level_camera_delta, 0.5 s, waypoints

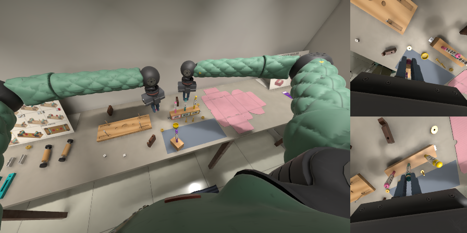R 73 526 614, 0 100 0, 100 0 4, 13. L -111 487 472, 0 100 0, 81 0 59, 13. Base. Head -17 49. Camera 694, 0 76 65, 100 0 0

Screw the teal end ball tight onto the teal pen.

R500501500500627500494 L500500500500500500495 B500500500 E500500
